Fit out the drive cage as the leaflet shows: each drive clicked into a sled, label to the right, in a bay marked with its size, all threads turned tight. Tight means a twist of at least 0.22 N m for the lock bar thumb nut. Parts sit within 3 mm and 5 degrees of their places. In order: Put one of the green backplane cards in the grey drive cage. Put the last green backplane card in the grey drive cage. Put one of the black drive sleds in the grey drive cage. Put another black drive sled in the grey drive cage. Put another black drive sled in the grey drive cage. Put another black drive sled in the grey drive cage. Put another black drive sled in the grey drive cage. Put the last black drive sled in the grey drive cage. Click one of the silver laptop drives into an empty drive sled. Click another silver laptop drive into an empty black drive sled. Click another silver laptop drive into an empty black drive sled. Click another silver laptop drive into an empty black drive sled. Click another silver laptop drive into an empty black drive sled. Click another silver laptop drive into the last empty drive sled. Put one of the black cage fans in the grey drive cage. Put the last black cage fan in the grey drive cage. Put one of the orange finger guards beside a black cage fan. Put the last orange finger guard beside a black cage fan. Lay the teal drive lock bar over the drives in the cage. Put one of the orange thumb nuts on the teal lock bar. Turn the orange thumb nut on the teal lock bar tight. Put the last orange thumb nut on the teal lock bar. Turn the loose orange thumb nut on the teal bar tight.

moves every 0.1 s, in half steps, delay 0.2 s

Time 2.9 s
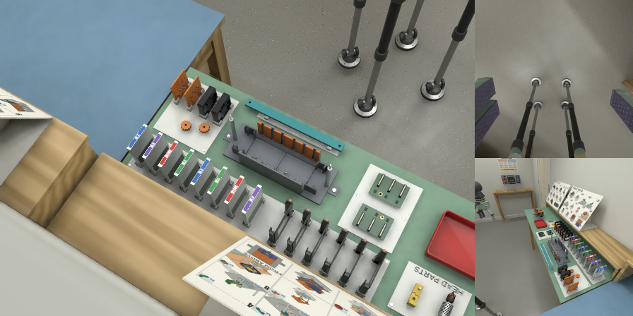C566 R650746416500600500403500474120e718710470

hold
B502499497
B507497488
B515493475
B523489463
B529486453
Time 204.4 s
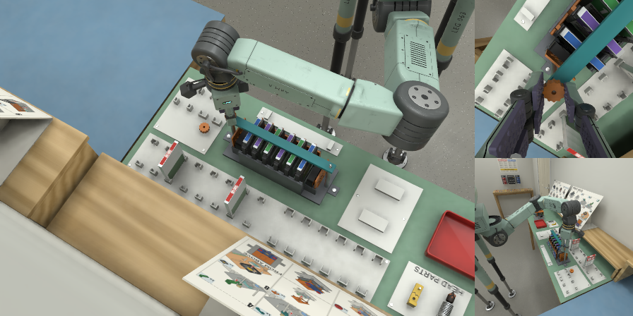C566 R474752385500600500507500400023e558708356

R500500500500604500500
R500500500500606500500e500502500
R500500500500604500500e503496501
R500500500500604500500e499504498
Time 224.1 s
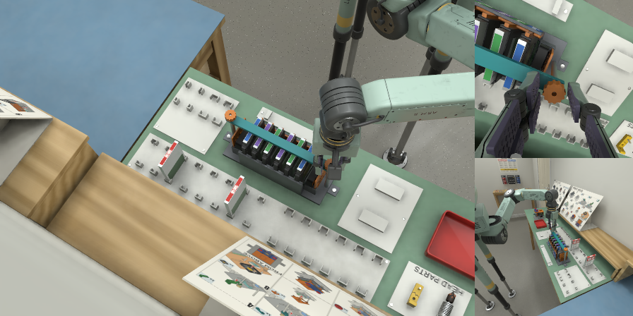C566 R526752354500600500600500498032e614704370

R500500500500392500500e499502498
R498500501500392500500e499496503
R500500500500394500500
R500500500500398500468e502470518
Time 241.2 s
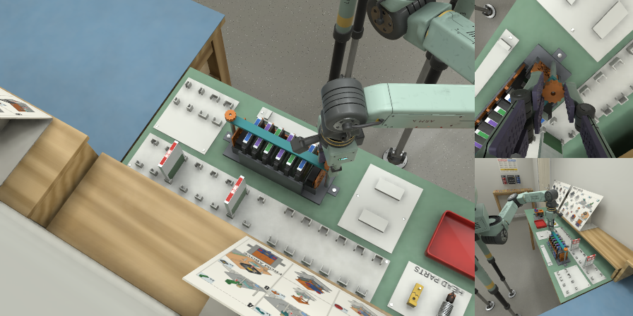C566 R527752353500600499509499400023e614713366

R498500504500606500500e500500500
R498500504500610500500e499504498
R499498503500610500500e501496502
R499498503500610500500e499504498
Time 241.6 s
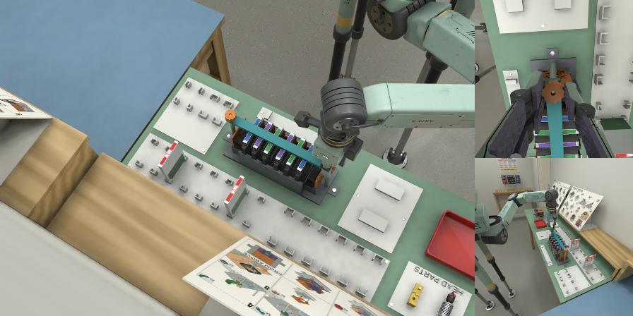C566 R526752353500600499435499424023e614712366

R499498503500608500500e500500500
R499498503502608499500e500498500
R499498503502608499500e501494502
R499498503500608500500e501490504
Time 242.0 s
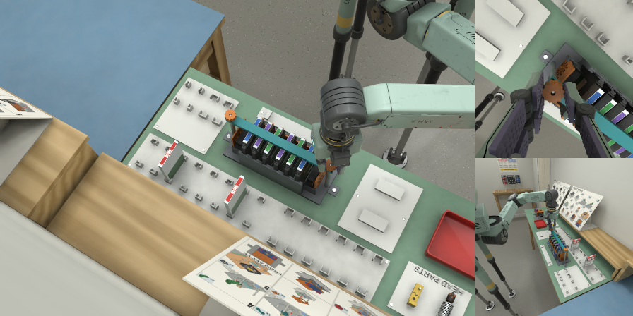C566 R526752353500600499400500497023e613713366

R501498502500608500500e500500500
R501498502500608500500
R501498502500602500500e492534484
R501498502499570498500
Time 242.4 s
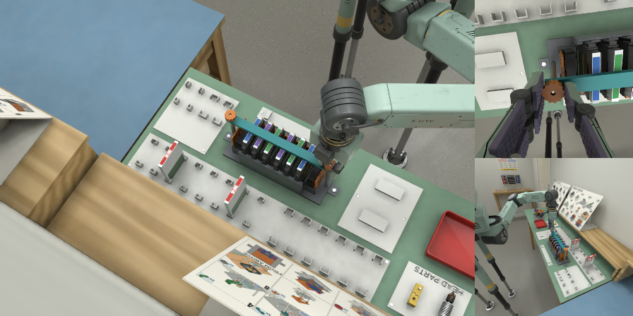C566 R526752353499600500429500570023e614712366

R500498500499536498510
R500498500500514500509
hold
hold
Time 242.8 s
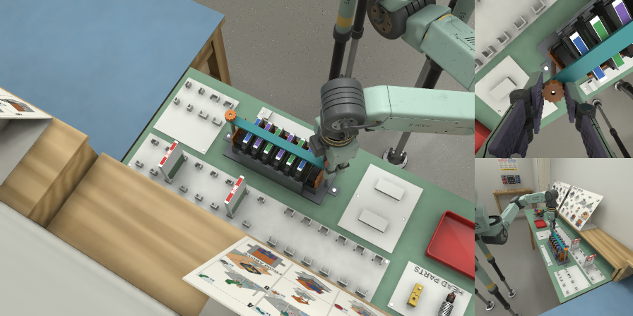C566 R526752353500600500467500594027e612718363

hold
hold
R500500500500454500500
R500500500500410500500
R501500502500394500500
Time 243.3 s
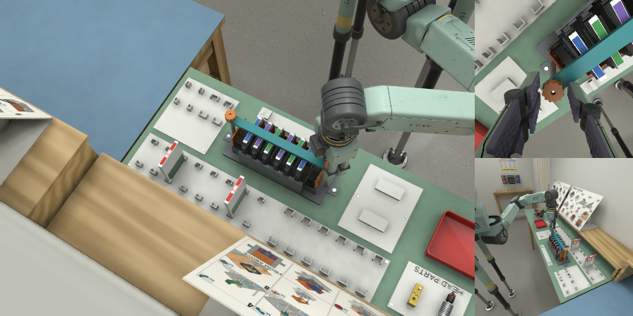C566 R526752354500600500463500593032e612718363

R500500500500394500500e509450525
R500500500500394500500
R500498500501394502500
R500500500501392502500e502482511
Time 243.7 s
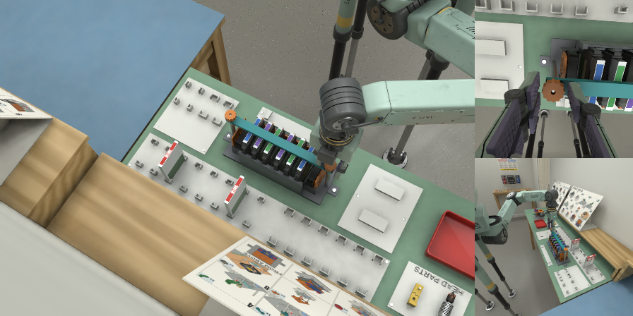C566 R526752354500600500408500538032e614709367

R500500500501392502500e503502501
R499500498500392500500e500500500
R500500500500392500500e499504498
R500500500500392500500e500500500
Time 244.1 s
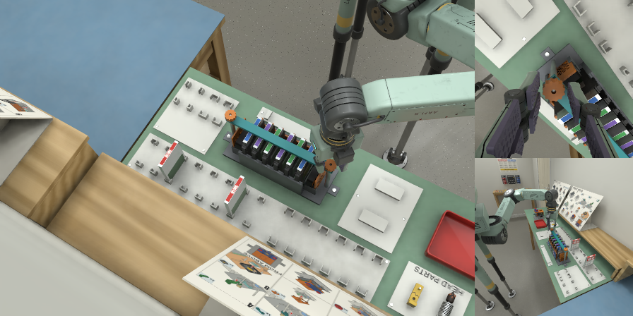C566 R526752354499600500409500459032e615704370

R500500500500392500500e500500500
R500500500500394500500e502502499
R500500500500390500500e501498502
R500500500500394500500e499502498
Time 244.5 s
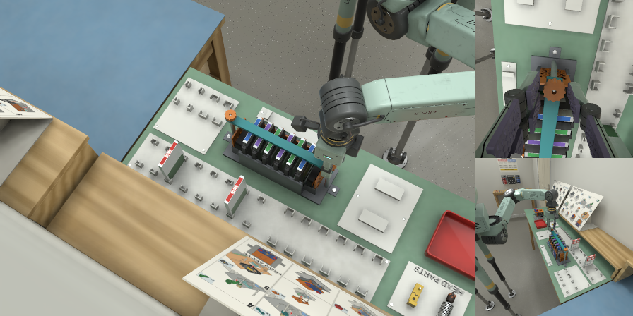C566 R526752354500600500467500405032e614703370

R500500500500392500500e500500500
R500500500500392500500e500500500
R500500500500394500500e499502498
R500500500500392500500e501496502
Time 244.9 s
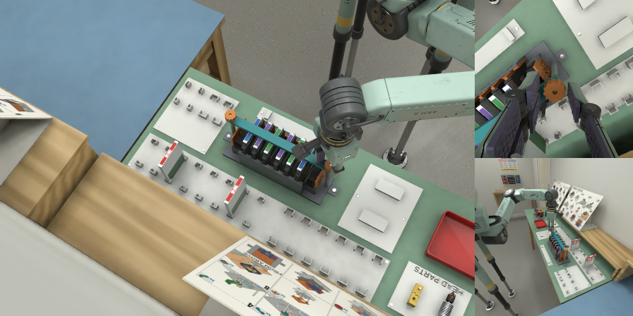C566 R526752354500600500546500411032e614704370

R500500500500400500468e501504497
R500500500500436500500e501512494
R500500500
hold
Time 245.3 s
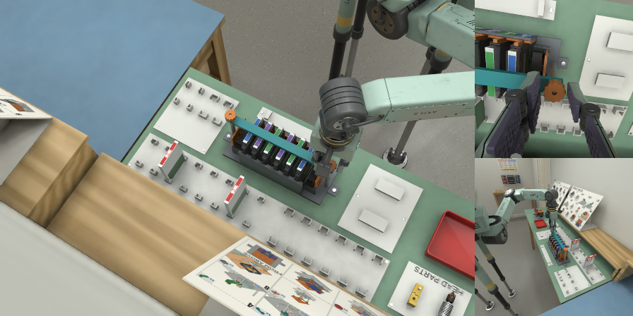C566 R526752354500600500594500466029e614704370

R498500501500500500500
hold
hold
hold
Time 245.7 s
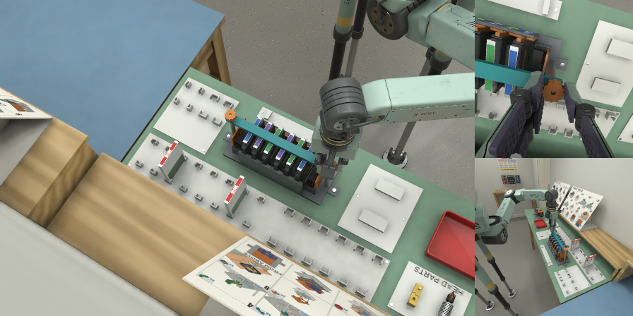C566 R527752353500600499596500471023e614705370

R498500501501546502500
R498500501501592502500
R497500502500608500500
R497500502500612500500e497524488
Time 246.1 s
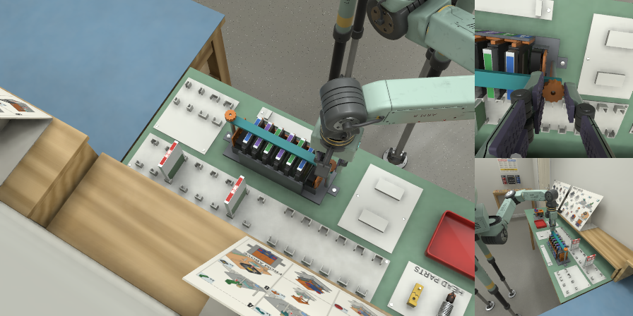C566 R527752353500600499586500450023e614706369

R497500502500612500500e499508496
R497500502500610500500e500500500
R499500503500612500500e499494503
R499500503500610500500e500502500
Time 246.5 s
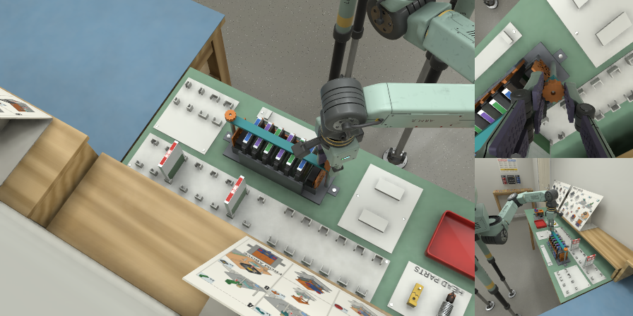C566 R527752353500600499522499402023e614712366

R499500503500610500500e499502498
R499500503500610500500e498506497
R499500503500610500500e501496502
R499500503500606500500e501498502
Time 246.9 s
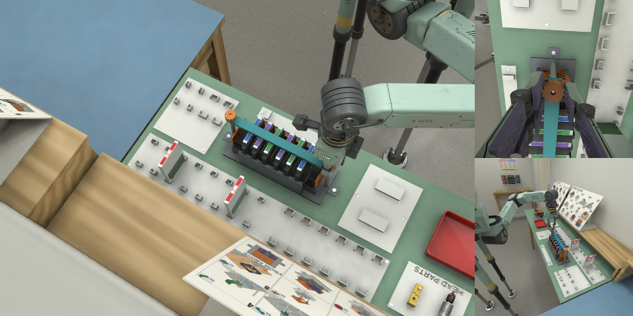C566 R526752353500600499443499418023e614712366

R499500503500590500500e501492504
R499500503500568500500e499492503
R499500503500558500500
R501500502500556500500
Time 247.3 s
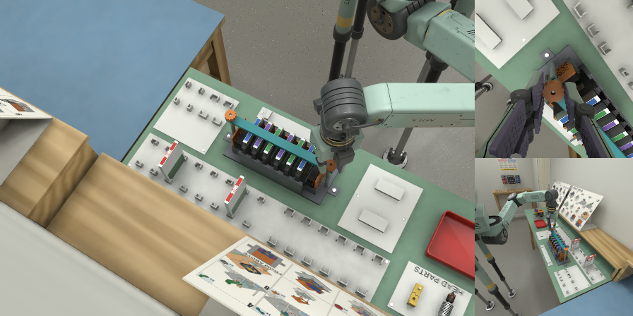C566 R526752353499600500404499473023e614712366

R501500502500556500500e498498501
R500500500500556500500e502488506
R500500500500556500500
R499500498500550500500e496502498
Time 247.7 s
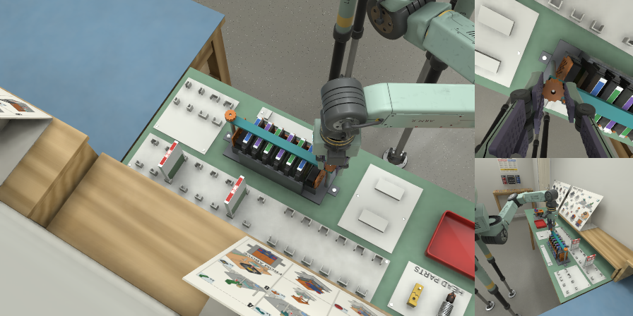C566 R526752354499600500401499514023e614712366

R499500498500530500500
hold
hold
R497500499500504500510
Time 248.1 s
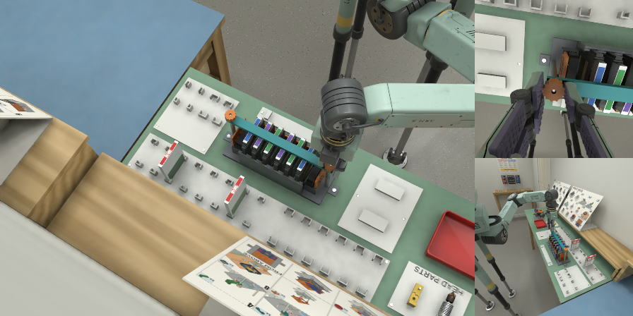C566 R527752354500600500409500541023e614712366

R497500499500504500509
hold
hold
hold
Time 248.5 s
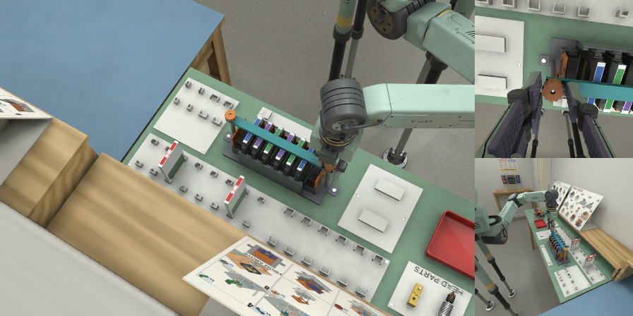C566 R526752354500600500409500542031e613712366

hold
R500484500500500500518
R501468502500500500540
R500444507500500500540
R499430517500500500540
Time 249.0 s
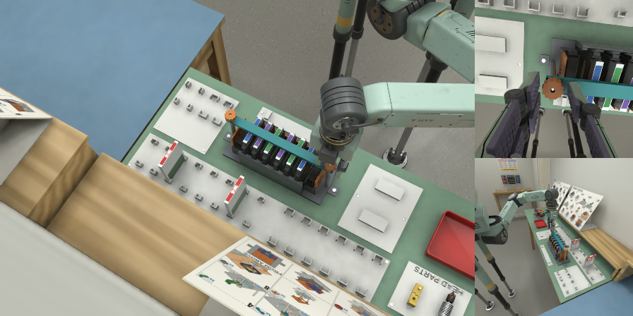C566 R526749354500600500409500542033e613712366

R500432543500500500540e495456518
R500442569500500500540
R500454584500500500540
R502462585
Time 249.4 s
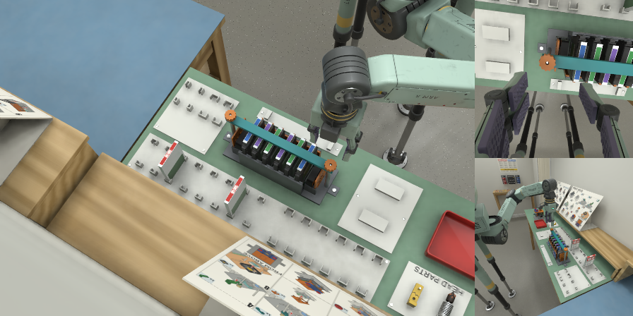C566 R526735361499600500409499542064e612705368

R501472567
R502482542
R502492521
R500498507502500499500
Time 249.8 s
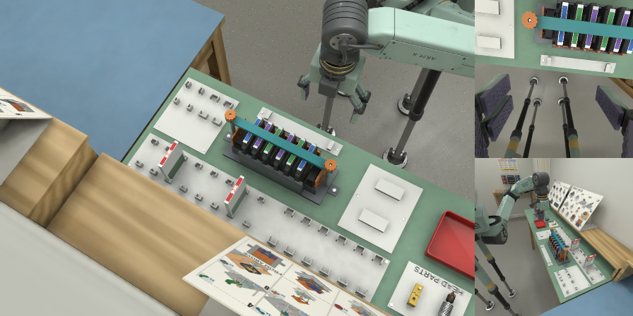C566 R526728377499600499409500542099e612698372

hold
hold
hold
hold
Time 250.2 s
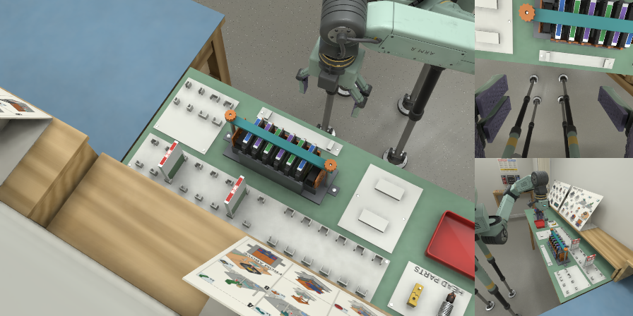C566 R526727378500600500409500542099e611697372

hold
hold
hold
hold
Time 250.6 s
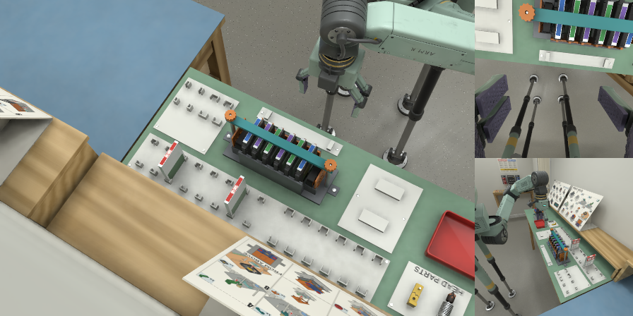C566 R526727378500600500409500542099e611697372

hold
hold
hold
hold
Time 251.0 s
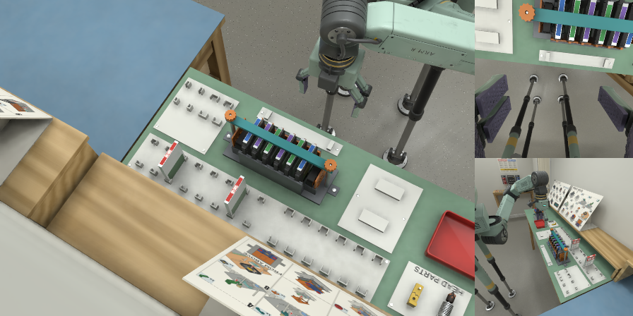C566 R526727378500600500409500542099e611697372

done
